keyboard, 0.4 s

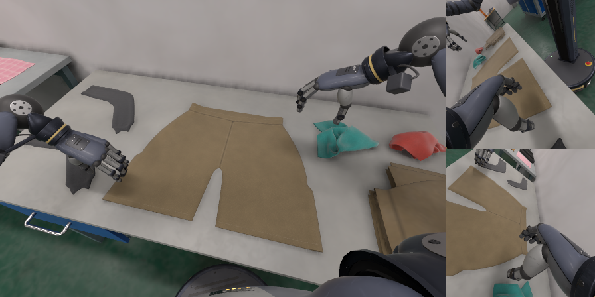R 250 342 386, 1 100 2, -84 0 54, 78, tips 15 0 124, 21 93 125, 4 94 125, -12 94 122, -28 96 106. L -334 472 279, 0 100 0, -97 1 22, 78, tips 15 0 124, 21 -93 125, 4 -94 125, -12 -94 122, -28 -96 106. Base. Head -12 52. Camera 1357, 0 79 62, 100 0 0

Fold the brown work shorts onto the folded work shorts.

R> a66 f19 w40 i3 q1 l1 x31 thumb 1 21 -1 index 0 -12 0 middle 0 -7 0 ring 0 -10 0 little 1 -14 3 L> f3 x24 thumb 0 -8 0 index 0 8 0 middle 0 10 0 ring 0 10 0 little 1 13 3
